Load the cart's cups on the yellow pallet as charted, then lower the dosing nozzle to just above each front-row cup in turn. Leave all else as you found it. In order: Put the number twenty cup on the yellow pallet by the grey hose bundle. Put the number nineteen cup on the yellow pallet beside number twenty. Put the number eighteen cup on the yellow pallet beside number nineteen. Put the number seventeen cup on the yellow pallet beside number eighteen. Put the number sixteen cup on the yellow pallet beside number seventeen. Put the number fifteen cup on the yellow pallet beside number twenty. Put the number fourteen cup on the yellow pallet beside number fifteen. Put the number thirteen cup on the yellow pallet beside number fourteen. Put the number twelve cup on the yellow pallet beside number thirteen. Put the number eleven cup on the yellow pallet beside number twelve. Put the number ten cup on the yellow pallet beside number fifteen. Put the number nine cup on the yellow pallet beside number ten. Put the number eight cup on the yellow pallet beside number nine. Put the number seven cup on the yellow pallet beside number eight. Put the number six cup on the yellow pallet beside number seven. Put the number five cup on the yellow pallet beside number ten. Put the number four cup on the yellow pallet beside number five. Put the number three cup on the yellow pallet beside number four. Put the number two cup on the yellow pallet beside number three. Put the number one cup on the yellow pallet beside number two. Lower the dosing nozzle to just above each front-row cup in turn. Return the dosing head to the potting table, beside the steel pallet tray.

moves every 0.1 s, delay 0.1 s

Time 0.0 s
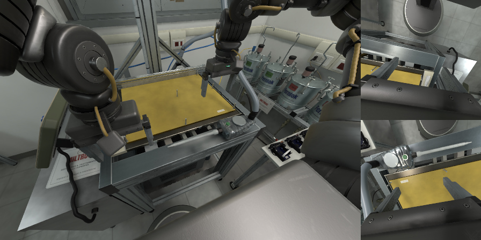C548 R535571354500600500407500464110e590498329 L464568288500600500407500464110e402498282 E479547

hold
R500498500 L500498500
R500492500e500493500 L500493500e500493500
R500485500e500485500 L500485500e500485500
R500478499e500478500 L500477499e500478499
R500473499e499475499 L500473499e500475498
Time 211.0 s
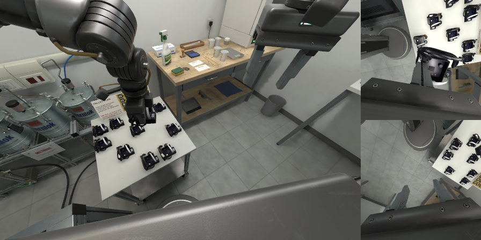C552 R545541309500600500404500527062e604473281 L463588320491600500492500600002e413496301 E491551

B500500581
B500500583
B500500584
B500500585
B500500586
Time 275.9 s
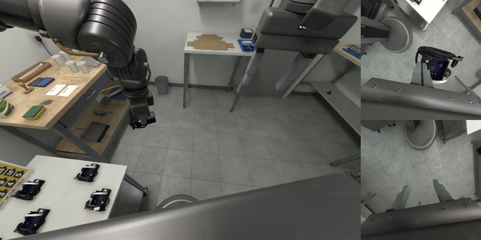C552 R545542309500600500404500527062e605474282 L463589319493600497467500594002e413497302 E491551

L499500499
hold
hold
L500499499
hold
hold
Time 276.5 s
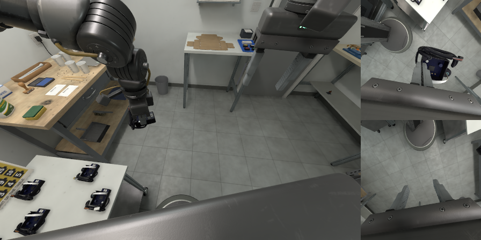C552 R545542309500600500404500527062e605474282 L463589319493600497467501594002e413497302 E491551

L500500500
B500500503
B500500509
B500500514
B500500519
B500500524
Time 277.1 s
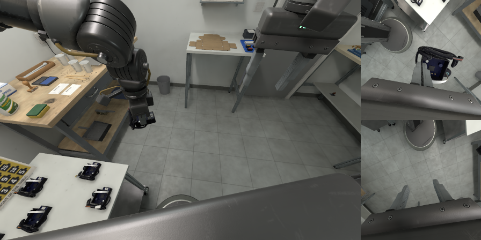C552 R545542309500600500404500527062e604474282 L463589319493600497466500594002e412497302 E490551

R499500500 B500500529
B500500533
L499500499 B500500538
B500500543
B500500548
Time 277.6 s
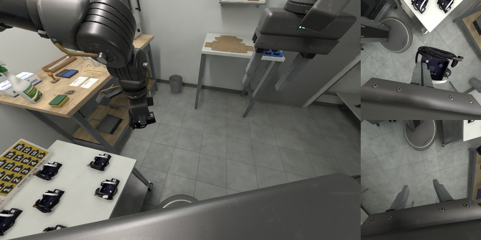C552 R545542309500600500404500527062e604474282 L463589319493600497466500594002e412497302 E491551

L499499500 B500500551
B500500554
R499500500 B500500559
B500500562
B500500565
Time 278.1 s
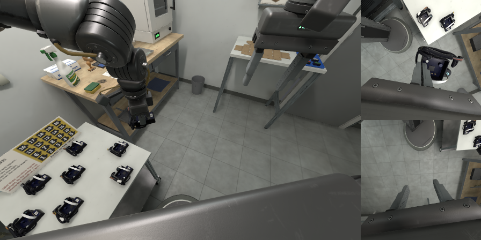C552 R545542309500600500404500527062e604474282 L463589319493600497466501594002e412497302 E491551

B500500569
B500500572
B500500575
L499500499 B500500577
B500500579
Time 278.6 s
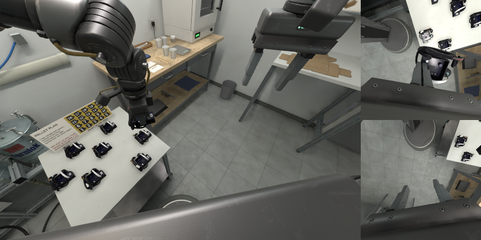C552 R545542309500600500404500527062e604474282 L463589319493600497466501594002e412497302 E491551

B500500581
R499499499 B500500581
B500500583
B500500584
B500500585
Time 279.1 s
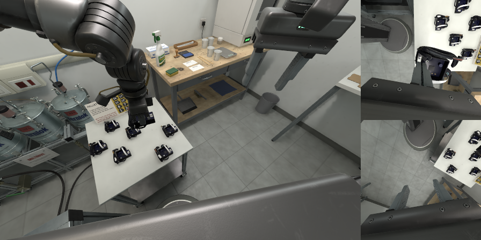C552 R545542309500600500404500527062e604474282 L462589318493600497466501594002e412497302 E491551

B500500586
B500500585
B500500584
B500500585
B500500584
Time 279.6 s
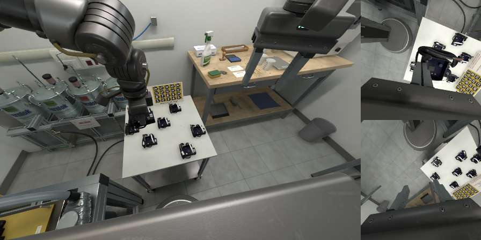C552 R545542309500600500404500527062e604474282 L462589318493600497466501594002e412497302 E491551

B500500583
B500500581
B500500579
B500500577
B500500575
